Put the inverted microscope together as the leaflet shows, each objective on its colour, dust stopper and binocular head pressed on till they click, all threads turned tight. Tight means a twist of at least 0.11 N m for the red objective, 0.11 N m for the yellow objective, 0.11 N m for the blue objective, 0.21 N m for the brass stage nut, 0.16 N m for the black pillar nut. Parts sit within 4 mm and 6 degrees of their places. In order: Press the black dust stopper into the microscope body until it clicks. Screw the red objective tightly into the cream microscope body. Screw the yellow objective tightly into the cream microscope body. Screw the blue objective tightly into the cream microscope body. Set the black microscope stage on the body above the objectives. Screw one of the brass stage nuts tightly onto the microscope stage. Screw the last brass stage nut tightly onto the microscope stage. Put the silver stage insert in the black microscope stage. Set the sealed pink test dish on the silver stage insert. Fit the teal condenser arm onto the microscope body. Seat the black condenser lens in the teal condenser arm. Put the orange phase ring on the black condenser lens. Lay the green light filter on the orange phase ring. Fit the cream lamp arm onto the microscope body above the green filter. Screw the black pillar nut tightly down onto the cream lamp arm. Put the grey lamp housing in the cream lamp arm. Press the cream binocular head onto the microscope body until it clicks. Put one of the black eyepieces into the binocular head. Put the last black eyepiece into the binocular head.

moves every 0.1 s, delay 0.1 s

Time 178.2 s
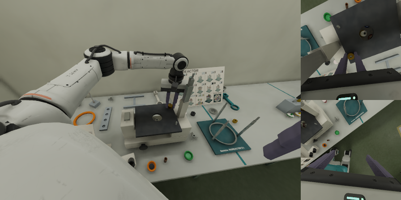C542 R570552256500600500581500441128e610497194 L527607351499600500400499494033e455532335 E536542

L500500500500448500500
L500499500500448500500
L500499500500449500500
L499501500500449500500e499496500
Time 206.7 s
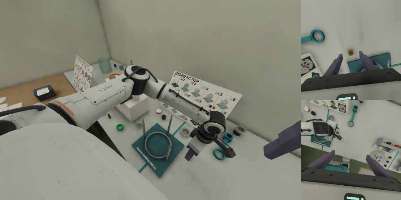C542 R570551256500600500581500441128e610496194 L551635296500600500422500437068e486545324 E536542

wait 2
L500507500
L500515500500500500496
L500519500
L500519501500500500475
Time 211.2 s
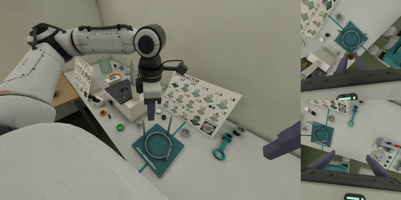C542 R570551256500600500581500441128e610497194 L494579315500600500513500401027e420520329 E536542

L462501534500487501500
L466500538500487501500
L470500541501487500500
L473500543501487500500
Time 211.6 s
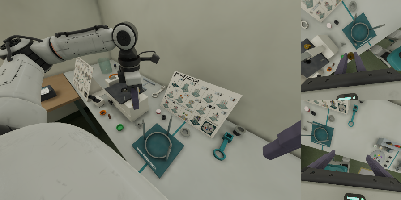C542 R570551256500600500581500441128e610497194 L480579330500600499531499405027e408525324 E536542

L475500545501488501500
L477500546501488501500
L478500547501488501500e497500498
L478500546501488500500e501496500
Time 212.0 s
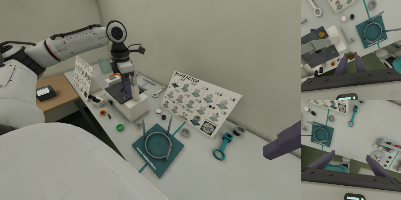C542 R570551256500600500581500441128e610497194 L469579349500600499548499412027e402528321 E536542

L479499545501488500500
L480501543501489501500
L485507533501490501500
L491515522502491500500
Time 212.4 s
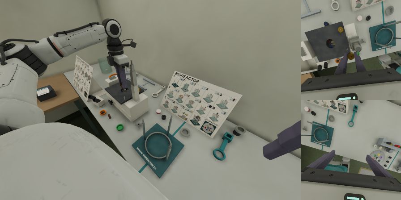C542 R570551256500600500581500441128e610497194 L459580368500600499563499422027e403527321 E536542

L496525511502492500500
L499531504501493500500
L501528501500496500500
L501520500500498500500
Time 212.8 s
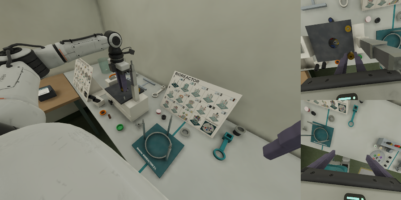C542 R570551256500600500581500441128e610497194 L457591373499600500572500430027e403530322 E536542

L501510500
L500503499
hold
hold
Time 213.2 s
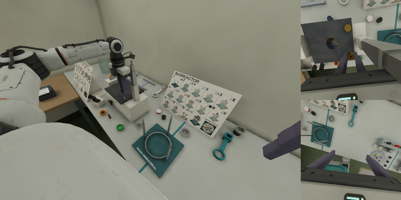C542 R570551256500600500581500441128e610497194 L457596372499600500572501431027e403531322 E536542

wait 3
L500501500
L500503500
L499504499
L498504499
L498504499
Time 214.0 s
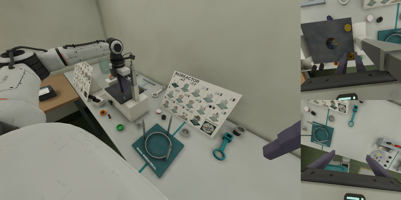C542 R570551256500600500581500441128e610497194 L457597372499600500572500431027e402531321 E536542

L499505499
L499505499
L498504499
L498504499499500499500
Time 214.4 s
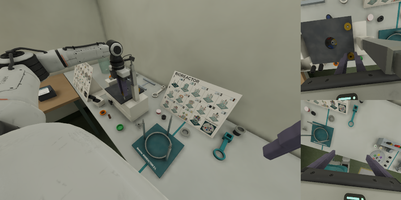C542 R570551256500600500581500441128e610497194 L457599372499600500572501431027e401532321 E536542

L499505499
L500505499500500500500
L500504499
L500504500
